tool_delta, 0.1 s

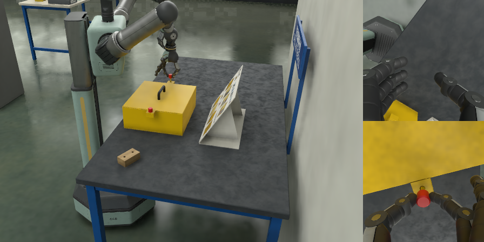R -57 738 1839, -2 100 3, -92 -3 40, 16, tips 0 -18 144, 23 78 145, 0 15 146, -23 87 141. L -82 669 2178, 1 100 -1, 91 0 41, 41, tips 0 26 145, 23 -33 146, 0 -32 147, -23 -33 147. Base. Camera 912, 0 49 87, 100 -1 0

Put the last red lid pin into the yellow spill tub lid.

R501500505500500500485t500513495i500500500m500482492r500500500 L500500500500500500501t500500500i500500500m500500500r500500500 B500500500
